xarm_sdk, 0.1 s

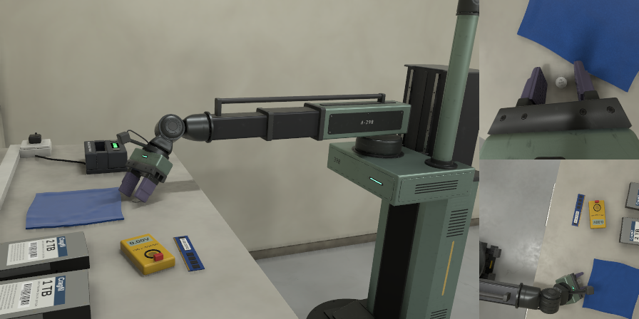R 830 93 25, 56 37 -74, 55 -83 0, 45. Camera 954 1099 422, -35 -89 -29, -93 35 4
arm.set_servo_cartesian([830.4, 92.9, 25.3, 179.9, -42.1, 33.6])
arm.set_gripper_position(405)

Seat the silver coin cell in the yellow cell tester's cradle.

arm.set_servo_cartesian([830.7, 93.0, 22.8, 180.1, -40.5, 33.5])
arm.set_gripper_position(312)
